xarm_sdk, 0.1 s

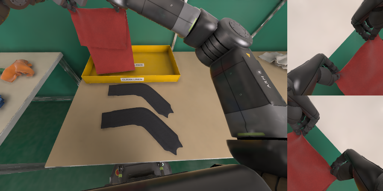R 696 28 331, 64 -6 -76, 76 19 62, 0, tips 16 38 125, 22 51 126, 5 52 126, -13 47 121, -27 49 109. L 712 206 331, 64 -6 -77, -72 32 -62, 0, tips 16 -37 124, 21 -51 126, 5 -50 125, -13 -47 122, -28 -49 109. Base. Head -8 48. Camera 144 -9 464, 54 -9 -83, -14 -99 2
right.set_servo_cartesian([696.0, 27.9, 331.1, 140.7, 9.5, 96.5])
right.set_gripper_position(0)
right.move_thumb(15.8, 37.7, 124.7)
right.move_index(22.0, 51.0, 125.9)
right.move_middle(5.2, 52.2, 126.4)
right.move_ring(-12.6, 47.0, 121.3)
right.move_little(-27.1, 48.9, 108.7)
left.set_servo_cartesian([711.8, 206.5, 331.4, -141.0, 9.2, -106.7])
left.set_gripper_position(0)
left.move_thumb(15.6, -37.0, 124.4)
left.move_index(20.9, -51.4, 126.0)
left.move_middle(5.0, -50.2, 125.4)
left.move_ring(-12.9, -47.2, 121.9)
left.move_little(-28.0, -49.4, 109.2)
base.move(0.0, 0.0, 0.0)
head.move(-8.0, 47.9)

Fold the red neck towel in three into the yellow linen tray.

right.set_servo_cartesian([710.2, 26.3, 319.5, 139.6, 9.9, 96.4])
right.move_thumb(19.2, 72.3, 107.4)
right.move_index(18.5, 29.8, 115.8)
right.move_middle(5.0, 40.4, 119.9)
right.move_ring(-12.5, 47.3, 122.0)
right.move_little(-27.5, 49.4, 109.2)
left.set_servo_cartesian([726.2, 204.8, 319.6, -139.5, 9.7, -106.4])
left.move_thumb(19.1, -69.7, 108.1)
left.move_index(19.2, -32.0, 116.6)
left.move_middle(5.0, -40.2, 120.4)
left.move_ring(-12.9, -47.8, 121.9)
left.move_little(-27.7, -49.6, 109.2)
